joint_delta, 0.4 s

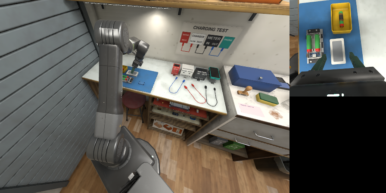R joints 53 51 56 26 70 -89, 473 -491 67, 37 19 -91, 46 -89 0, 75. Torso joints 428. Base. Camera -116 -55 602, 44 -43 -79, -70 -72 0

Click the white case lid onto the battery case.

R486527510506461496500
